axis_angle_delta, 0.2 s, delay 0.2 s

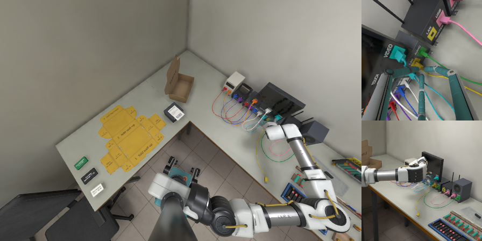R 729 -449 58, 63 -23 -74, -70 25 -67, 14, tips 0 -14 200, 12 7 199, -11 7 199. Base. Camera 160 14 932, 34 16 -93, 42 -91 -1

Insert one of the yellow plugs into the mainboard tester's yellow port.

position: 0.5 -0.1 -1.3; rotation: -0.28 -0.67 -0.68 4.3; gripper: 1.6; thumb: 0.0 0.0 0.0; index: 0.0 0.1 0.0; middle: -0.1 0.1 0.0
base: 0.0 0.0 0.0
